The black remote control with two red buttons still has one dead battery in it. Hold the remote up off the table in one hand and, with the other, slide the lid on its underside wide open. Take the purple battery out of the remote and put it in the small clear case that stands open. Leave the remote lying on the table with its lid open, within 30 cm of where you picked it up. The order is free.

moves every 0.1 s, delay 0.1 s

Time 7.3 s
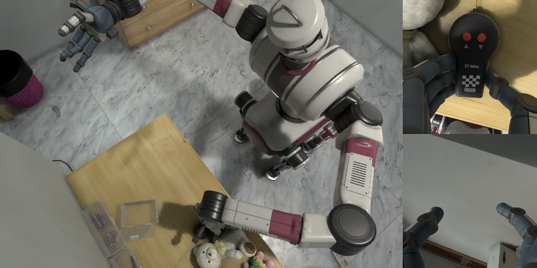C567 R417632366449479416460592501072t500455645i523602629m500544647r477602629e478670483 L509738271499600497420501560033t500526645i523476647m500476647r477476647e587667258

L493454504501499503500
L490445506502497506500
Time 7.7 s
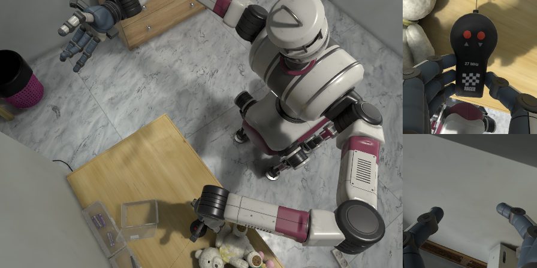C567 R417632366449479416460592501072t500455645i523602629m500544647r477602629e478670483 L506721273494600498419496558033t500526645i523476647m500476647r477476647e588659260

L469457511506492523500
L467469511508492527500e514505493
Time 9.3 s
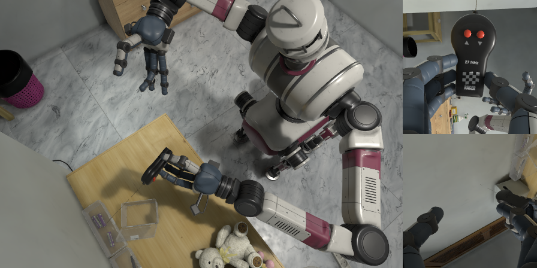C567 R465631339464535413543588517072t500455645i523602629m500544647r477602629e469654455 L480667302410483540520402504033t500526645i523476647m500476647r477476647e606694252

R550501469517488478500 L531473506517508527500
R549503469518487480500 L534476503517508526500
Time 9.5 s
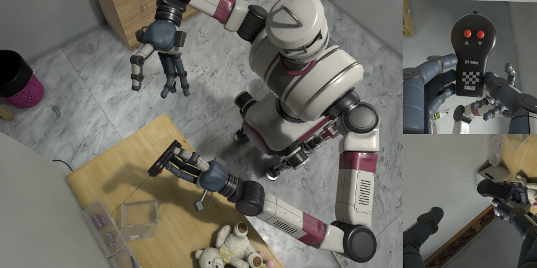C567 R476632332479550416556577531072t500455645i523602629m500544647r477602629e469648444 L486661304418462542538408491033t500526645i523476647m500476647r477476647e606706254

R545504470517487482500 L533481498515507524500
R540506473516488485500 L532485497513505522500
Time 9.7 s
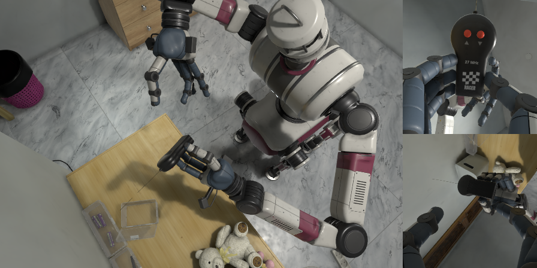C567 R487633326495563422563562546072t500455645i523602629m500544647r477602629e471643432 L494655304429443540553418478033t500526645i523476647m500476647r477476647e606715257

R535507478514489488500 L528490496511504519500e500517508
R530508481511491491500 L524495495509503516500e501507503
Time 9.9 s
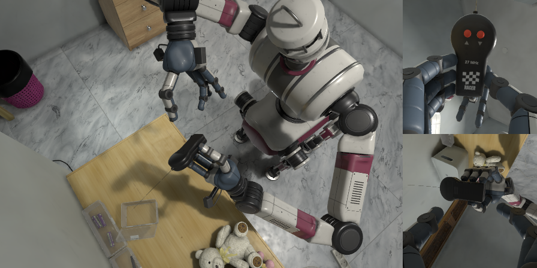C567 R496634320510572431565548559072t500455645i523602629m500544647r477602629e474640422 L501651303440429537564430468033t500526645i523476647m500476647r477476647e607720260

R522510484508493494500 L515499496506502510500e502501500
R515511488505496497500 L508501499503501505500e501499499
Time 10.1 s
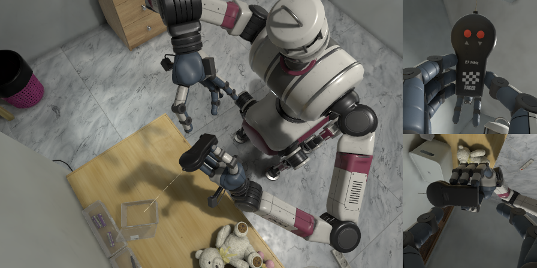C567 R503636316519577439564538567072t500455645i523602629m500544647r477602629e476639413 L506649302450420533571440462033t500526645i523476647m500476647r477476647e607722260

R508507494502498499500 L503501500e500499499
L501501500501500501500
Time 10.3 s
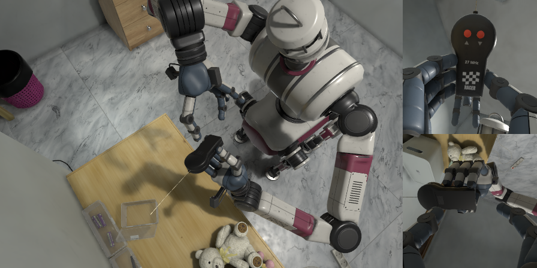C567 R507638313524579443562533571072t500455645i523602629m500544647r477602629e477639409 L508649302454417531573444460033t500526645i523476647m500476647r477476647e608722260

hold
hold
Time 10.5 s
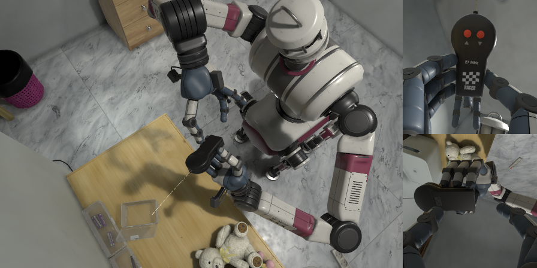C567 R508639313524579443562533572072t500455645i523602629m500544647r477602629e477639408 L509650302454417531573445460033t500526645i523476647m500476647r477476647e608722260

R502502500497503501500
R505506501494505503500
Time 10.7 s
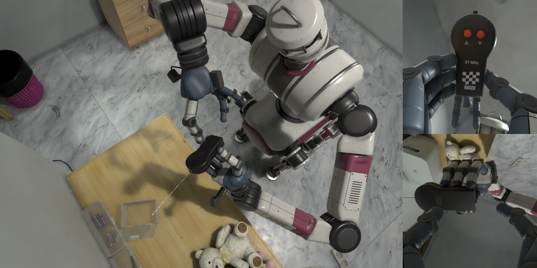C567 R508639313524579443562533572072t500455645i523602629m500544647r477602629e477639408 L509650302454416531573445460033t500526645i523476647m500476647r477476647e607722260

R506507501492506505500
R505507500493506505500
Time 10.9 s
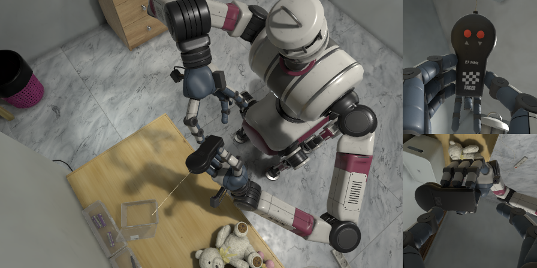C567 R509640313520577439563537568072t500455645i523602629m500544647r477602629e476640411 L509650302454416531573445460033t500526645i523476647m500476647r477476647e607722260

R504507498
R503508496498501501500
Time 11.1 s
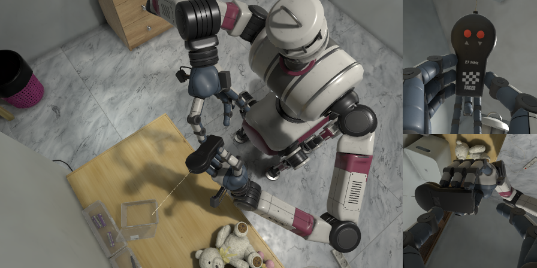C567 R510642313515574434565543563072t500455645i523602629m500544647r477602629e475640414 L509650302454416531573445460033t500526645i523476647m500476647r477476647e607722260

R504510494
R505511495500500500500
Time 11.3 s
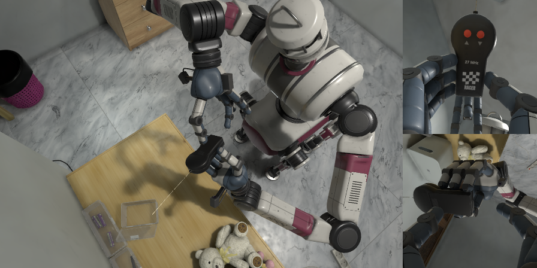C567 R510643312513573433565545561072t500455645i523602629m500544647r477602629e475640414 L509650302454416531573445460033t500526645i523476647m500476647r477476647e607722260

R505511495
R505511496
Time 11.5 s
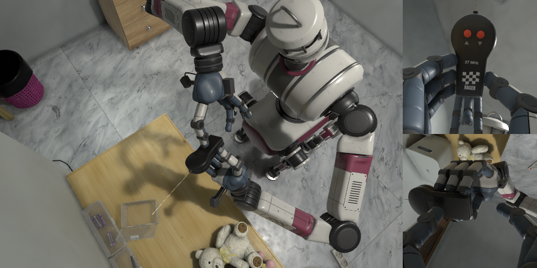C567 R511646311513573433565545561072t500455645i523602629m500544647r477602629e475641414 L508650302454416531573445460033t500526645i523476647m500476647r477476647e607722260

R506511498
R508511500t500502501
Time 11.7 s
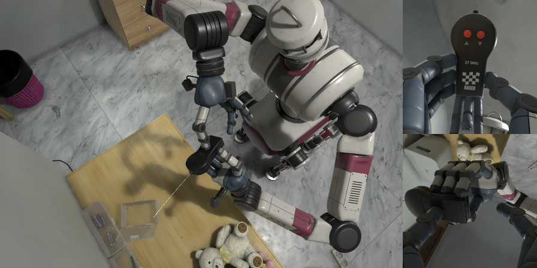C567 R512647310513573432565545561074t500453644i523602629m500544647r477602629e475641413 L509650301454416530573445460033t500526645i523476646m500476647r477476647e608722260

R508510502
R507508504t500507501
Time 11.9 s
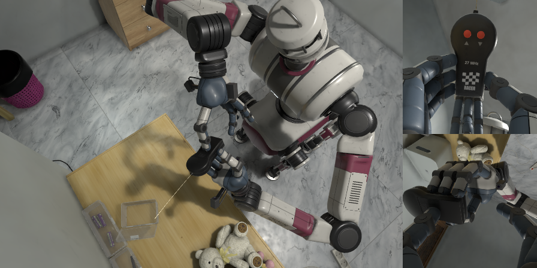C567 R513649310512572432566546560077t500449644i523602629m500544647r477602629e474642414 L509651301454416530573445460033t500526645i523476646m500476647r477476647e608722260

R507507504t500510501
R507507504t500513501
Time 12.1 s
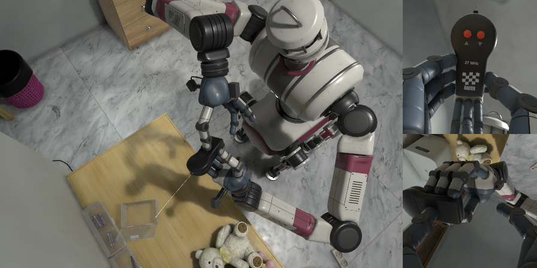C567 R514649311512572431566546560081t500445644i523602629m500544647r477602629e474642415 L509651301454416530573445460033t500526645i523476646m500476647r477476647e608723260

R506506503t500517501 L498495501
R504506501t500516501
